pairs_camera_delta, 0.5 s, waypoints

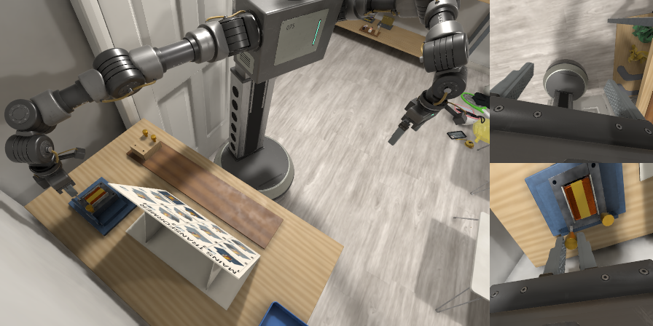R -540 84 831, -6 57 82, 73 58 -35, 19. L 516 -95 866, -7 57 82, -84 42 -36, 110. Base. Camera 901, 7 -57 -82

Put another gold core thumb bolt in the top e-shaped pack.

R: position x=-1 y=+3 z=+5 grip=-19 | L: position x=+0 y=+0 z=+0 | base forward=+0 left=+0 turn_left=+0.0
